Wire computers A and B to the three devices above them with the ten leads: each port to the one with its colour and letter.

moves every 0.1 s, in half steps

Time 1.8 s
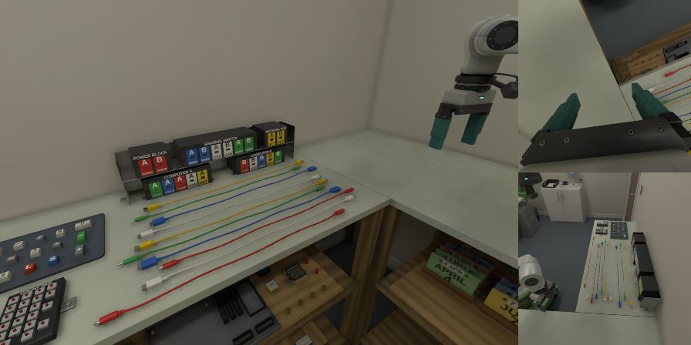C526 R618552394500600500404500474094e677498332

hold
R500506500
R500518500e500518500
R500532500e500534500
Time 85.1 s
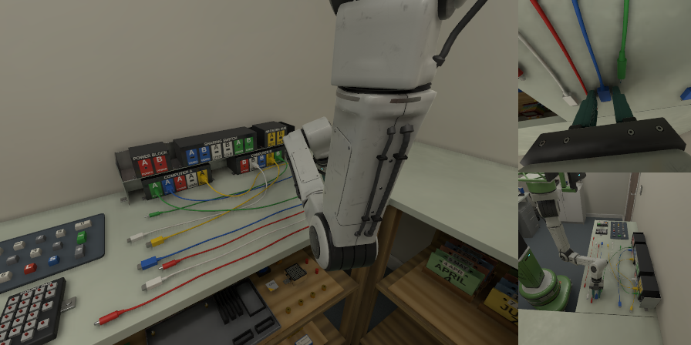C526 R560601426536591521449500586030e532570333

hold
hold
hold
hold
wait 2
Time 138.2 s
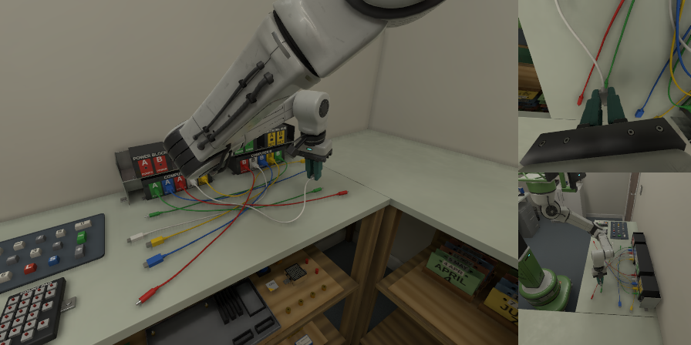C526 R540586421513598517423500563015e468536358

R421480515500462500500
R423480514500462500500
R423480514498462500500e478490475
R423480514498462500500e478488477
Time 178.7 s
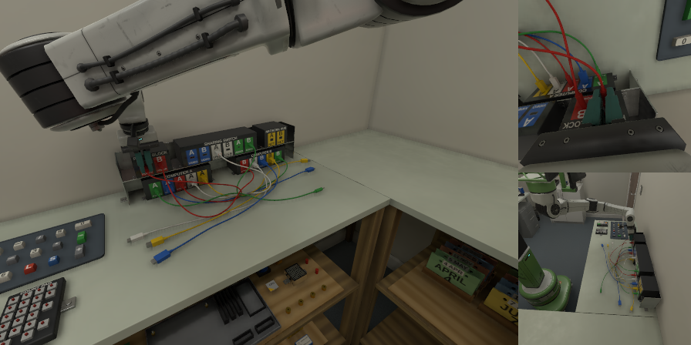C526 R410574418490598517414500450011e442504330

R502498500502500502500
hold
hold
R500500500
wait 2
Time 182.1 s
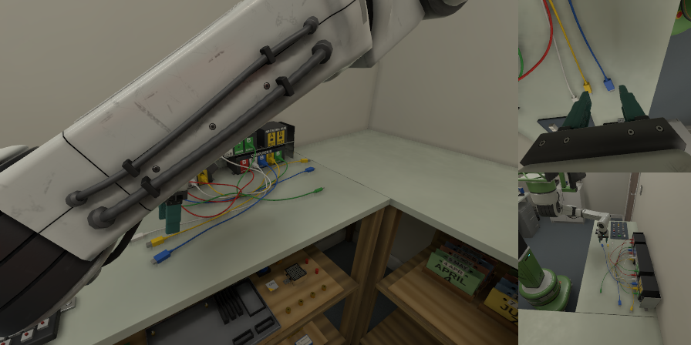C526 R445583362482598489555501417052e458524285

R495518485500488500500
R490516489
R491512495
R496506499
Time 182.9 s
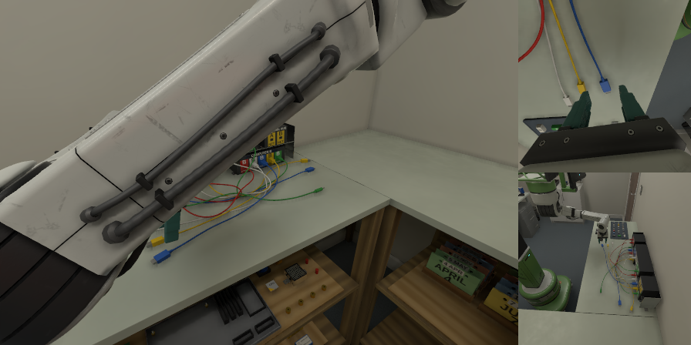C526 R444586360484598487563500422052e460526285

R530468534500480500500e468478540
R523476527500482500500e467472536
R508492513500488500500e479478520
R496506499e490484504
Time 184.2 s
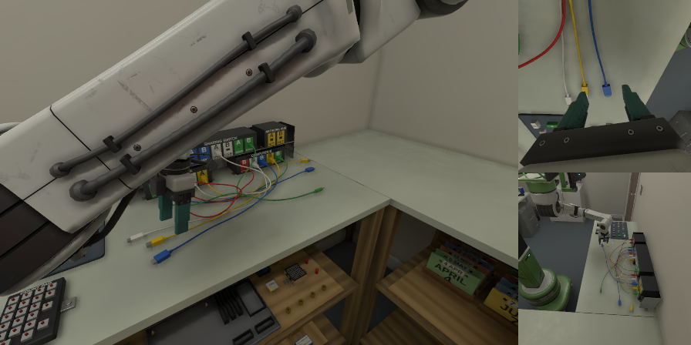C526 R446585364485598485572500431062e455521289

R465566461500498500500
R471562468e517512479
R481548481
R490532489500500500500
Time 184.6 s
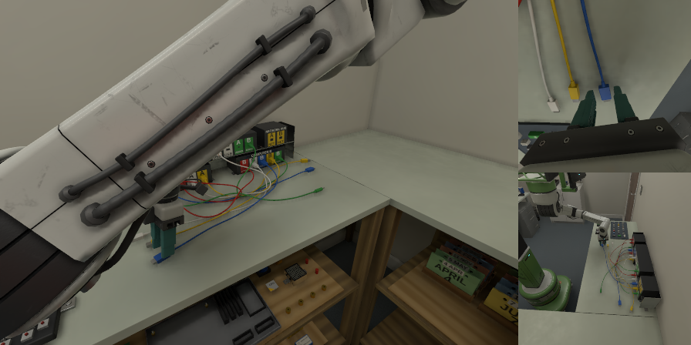C526 R440598357486598485573500432034e458524285

R497520496
hold
hold
R500500500500500500470
hold
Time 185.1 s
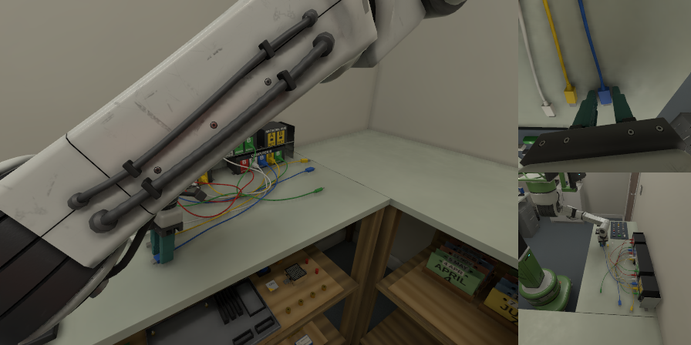C526 R439602356486598485573500432030e459525285

hold
hold
hold
hold
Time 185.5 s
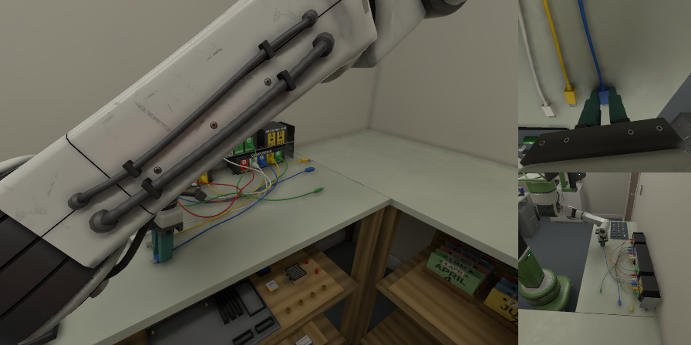C526 R439602356486598485573500432019e459525285

hold
hold
R500472502
R503446504500504500500
R509436517500516500500
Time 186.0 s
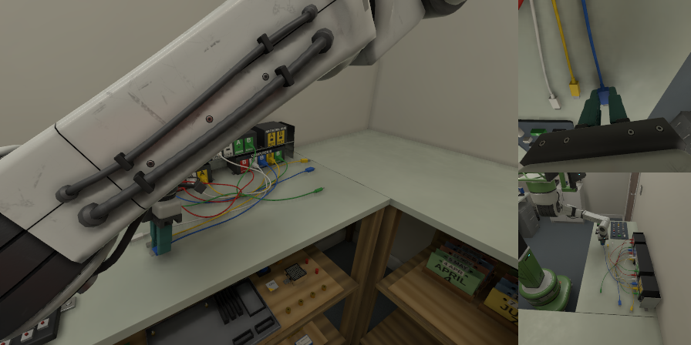C526 R440596357486598485572500431019e458523285

R513442532500530500500e472464515
R519448542500536500500e469464523
R519452542500538500500e472468525
R519456542500538500500e474472526
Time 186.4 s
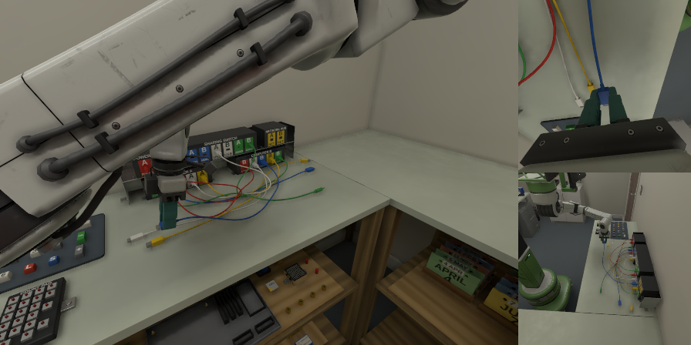C526 R443584365482598490550500413019e452516289

R519458542500538500500e476472528
R517460542500538500500e478472530
R517464544500538498500e479474532
R517468546500538500500e479476536
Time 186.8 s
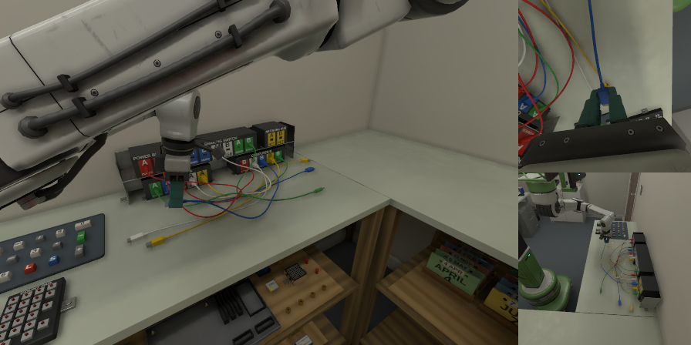C526 R447576375480598495524500403019e447510295

R518472548500538500500e480476538
R514476550500538500500
R514480550500536500500
R514480550502536500500
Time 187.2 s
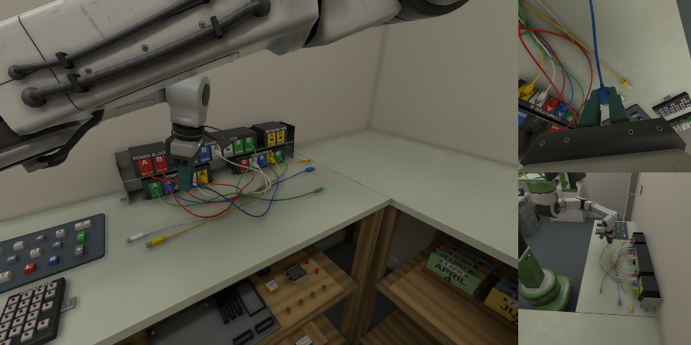C526 R451571385479598500497500400019e444506304

R514480550502538500500
R514482550500538500500
R516484550500538500500
R514484552500538500500
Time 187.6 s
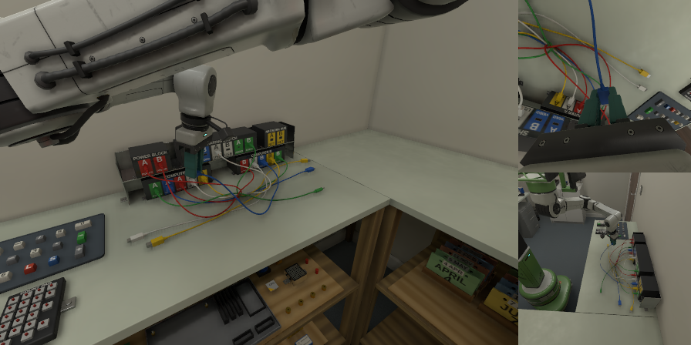C526 R454567396480598506469500405019e441503312

R511486555500538500500e491478546
R509492559500538500500
R508496564502538500500
R508500565502538500500
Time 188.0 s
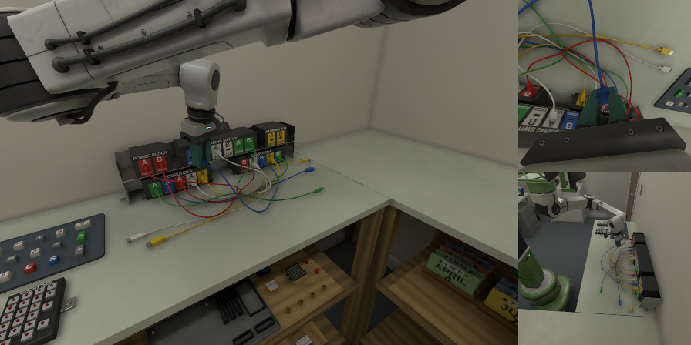C526 R456566409483598512443500418019e440499323

R507504568500538500500
R505508570500536500500
R503508570502536500500
R503508570502538500500e507494554
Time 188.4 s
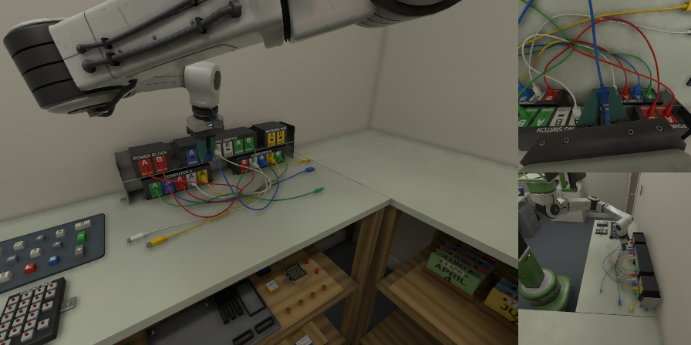C526 R456567424487598516423500436019e441500334

R501510569500536500500
R495524559500526500500
R489536546502512500500
R487530532502504502500
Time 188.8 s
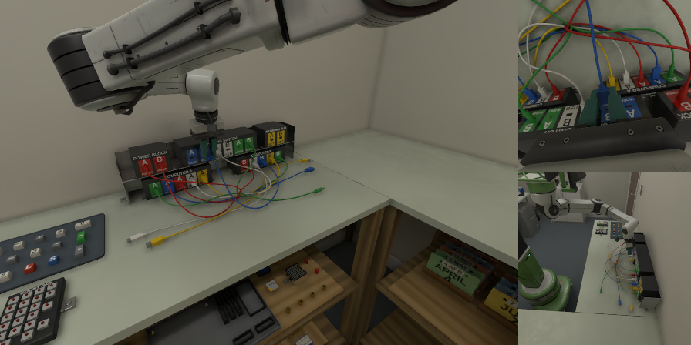C526 R455573436490598518414501449019e444501345

R489516522
R492506513
R497500505500500500500
R498498500
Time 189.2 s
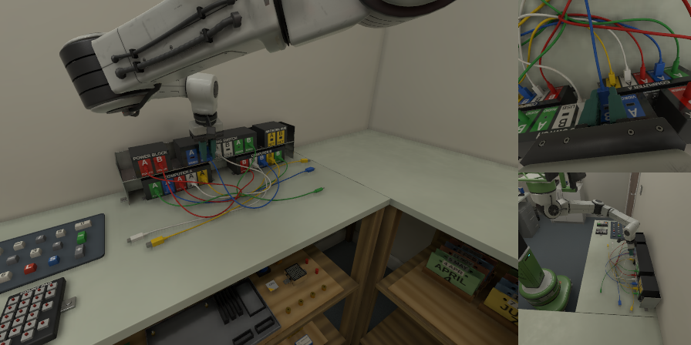C526 R454574438490598518414500450019e445503347

hold
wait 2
R500498502
R499498504
R497498507
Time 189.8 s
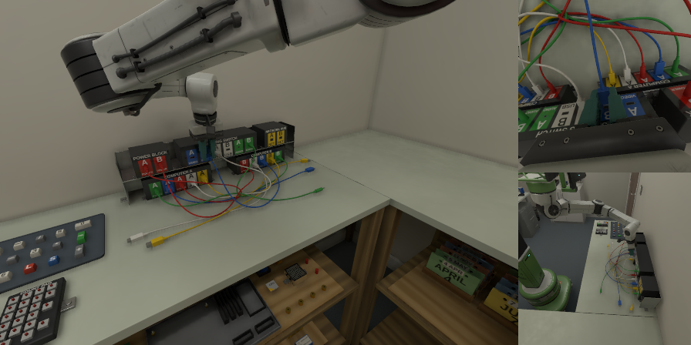C526 R453574439490598518414500449019e445503348

R495500507
R493500509
R494500511
R496498511
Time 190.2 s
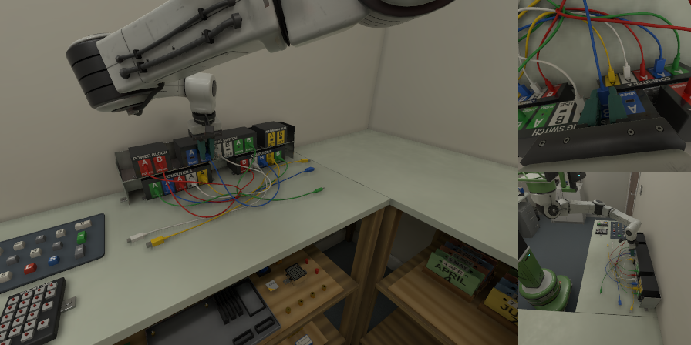C526 R452574440490598517414500449019e446503349

R494498513
R490500516
R489500518
R489500518
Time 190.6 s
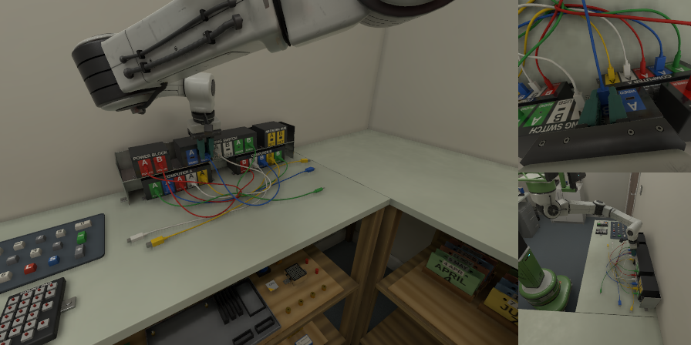C526 R452574442490598517414500449019e446503351

R491500518
R489500518
R500500500500500500500
R498500500502500502500
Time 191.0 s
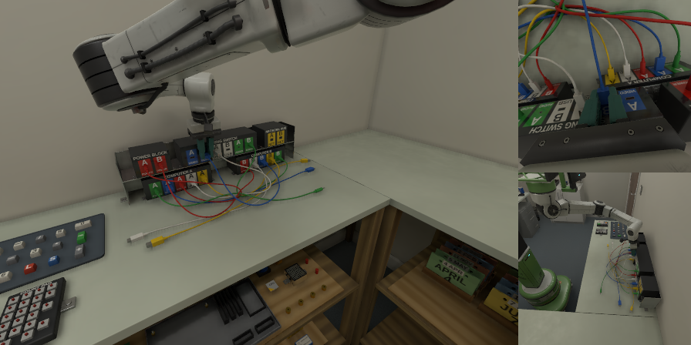C526 R452574442491598516414500449019e446503352

hold
hold
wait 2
R500500500504498501510
hold
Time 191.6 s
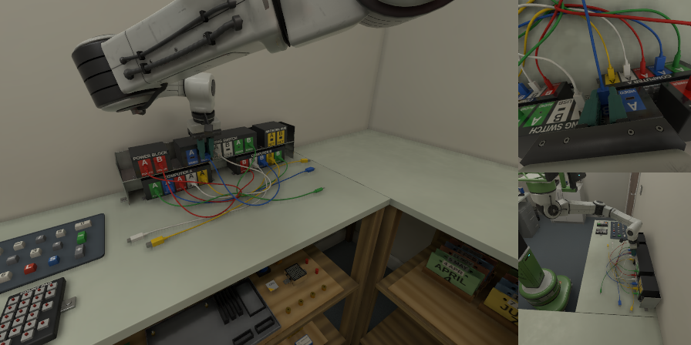C526 R452574442490598517414500449019e446503351

hold
R500498498
hold
hold
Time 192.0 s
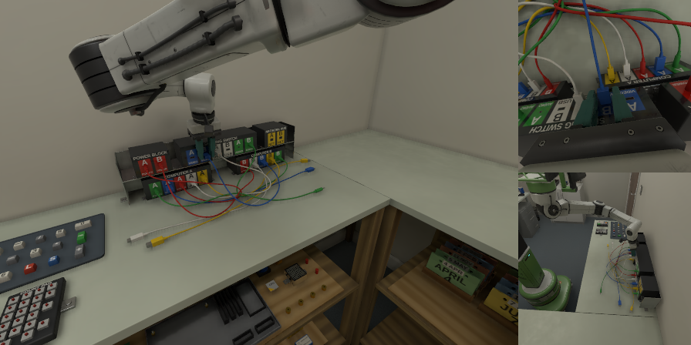C526 R452574441490598518414500449029e446503350

hold
hold
R508478487
R520458474500504500500
R538458472500514500500
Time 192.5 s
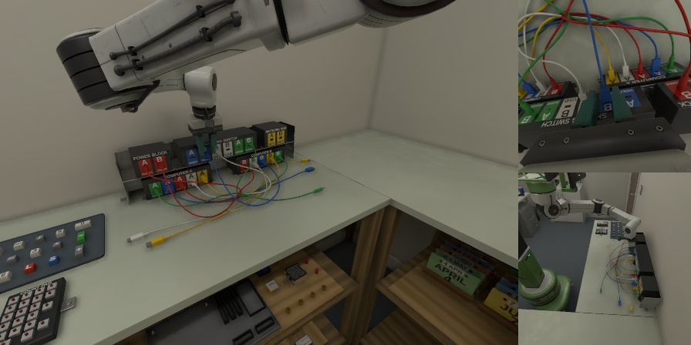C526 R453570439490598518414500450029e445501348

R557472475498526500523e492484485
R568486479498534500500e494488491
R568494483500536500500e497494496
R567500487500538500500
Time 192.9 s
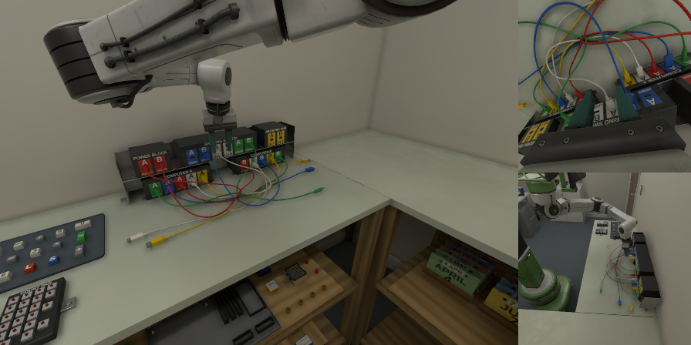C526 R468566434494598520404500473044e443499345

R565502488500538500500
R567504487500538498500
R567508485500536498500
R567510485500536500500
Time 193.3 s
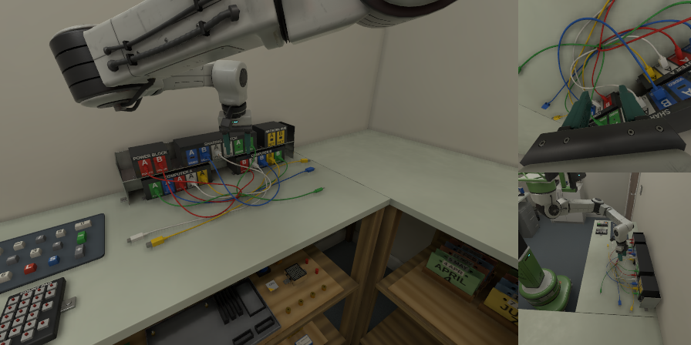C526 R480567431500598521400500497052e444500346

R567510487500538500500
R567512487500538500500e507502519
R567514485500536500500e507500521
R565514486500536500500
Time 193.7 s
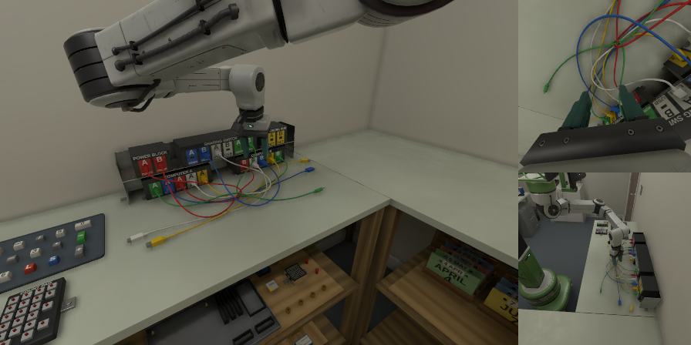C526 R496570428506598520404500528052e445501349

R567514485500538500500
R567516485500538500500
R567516485500536498500
R565520486500536498500
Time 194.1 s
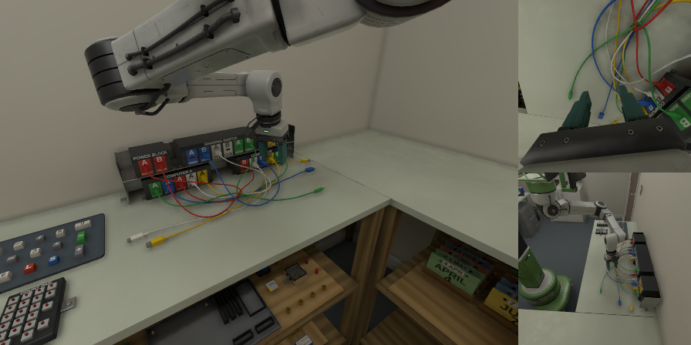C526 R510574425511598518415500553052e448504354

R567522485500536500500
R567524485500536500500
R566524483500538500500e520508537
R564526484500538500500
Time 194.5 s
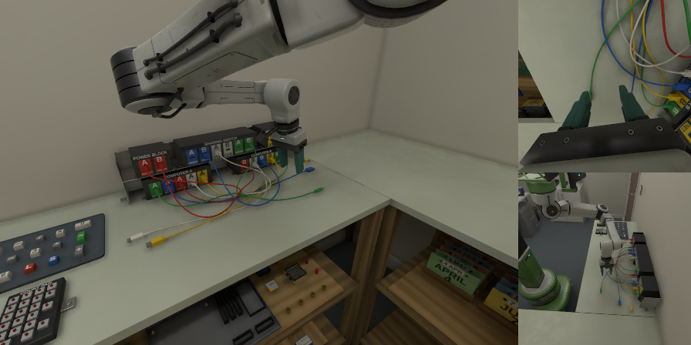C526 R524579422515598514433500574052e452507361

R563526486500536500500
R557526489500528500500
R546526495500520500500
R533524501500512500500
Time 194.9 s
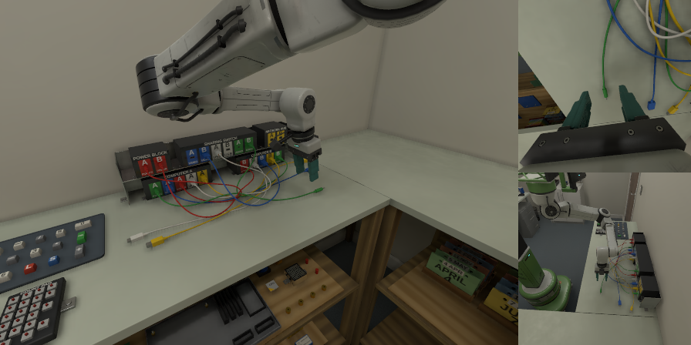C526 R535585420518598511448500586052e457510368

R521518505
R511510502
R504504501
hold
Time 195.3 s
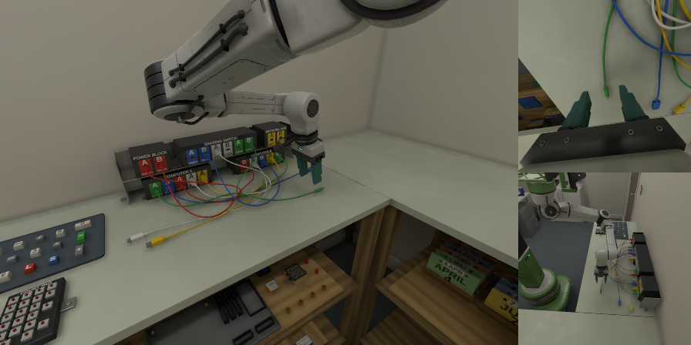C526 R537587421518598511449500586052e459512370

hold
hold
R509512505500500500470
R520526511
R533542517500502500500
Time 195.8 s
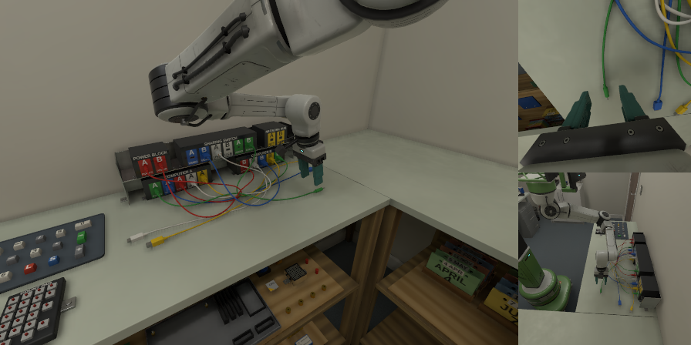C526 R539589421518598511449500586052e461514372

R538550520e539526530
R529548516500502500500
R516538510
R507526505
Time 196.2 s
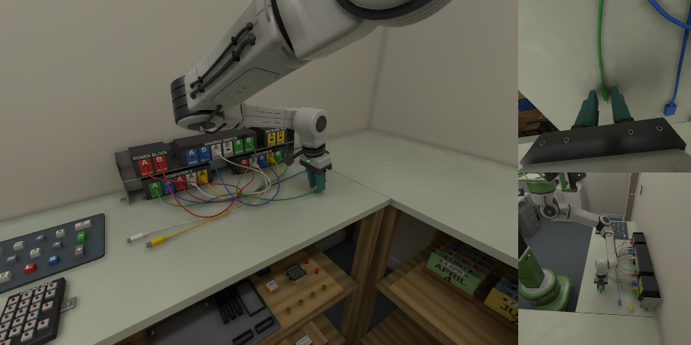C526 R545600425518598510450500587022e468519376

R504514501
R502506500
hold
R500500500
R500500500500500500478
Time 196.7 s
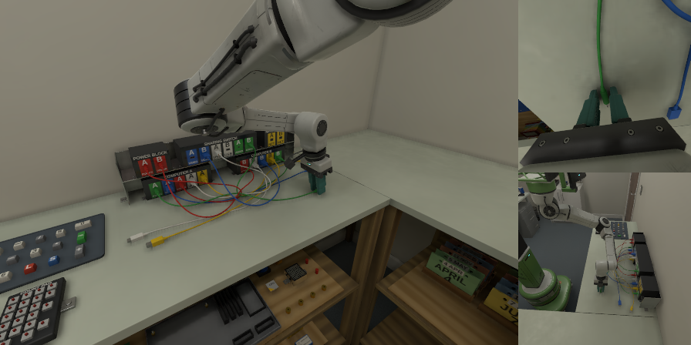C526 R546602425518598510450500587022e469520376

hold
hold
R500498500
hold
hold
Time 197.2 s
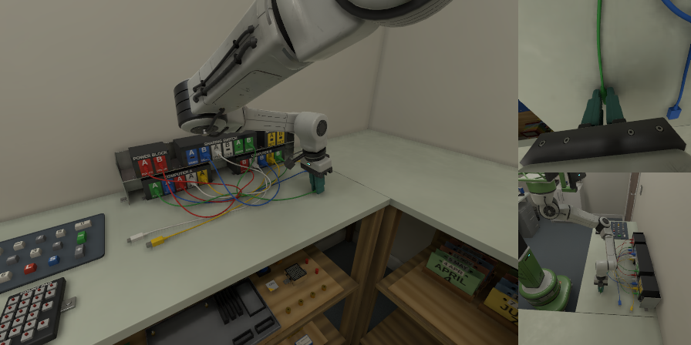C526 R546602426518598510450500587012e469520376

hold
hold
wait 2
R500472500
R496448501500496500500
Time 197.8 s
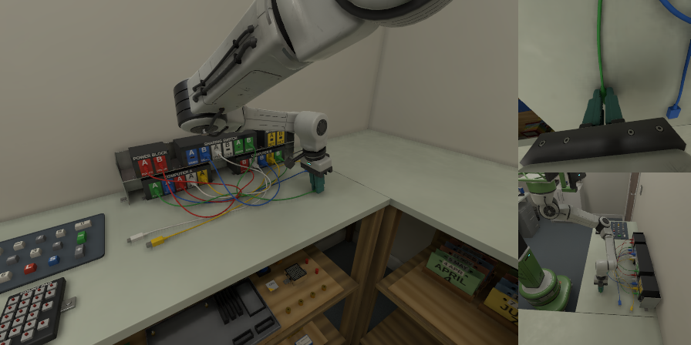C526 R546601425518598510450500587010e468519376

R482442503500482500500
R468450503500470500500
R460456504500464500500e472482478
R458462505500462500500e474480480
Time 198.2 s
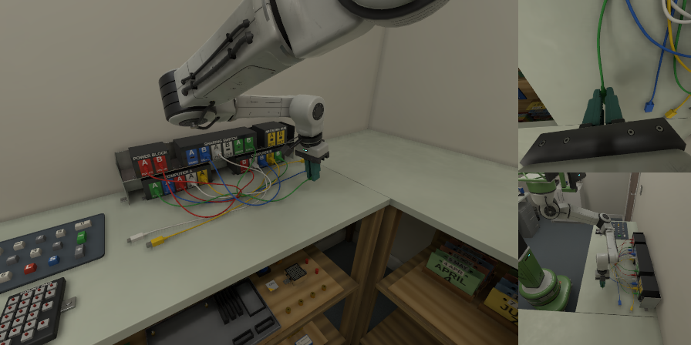C526 R541590426516598513438500578010e463515373

R458466505500462500500
R460468504500462500500
R460470504500462500500
R459472507500462500500
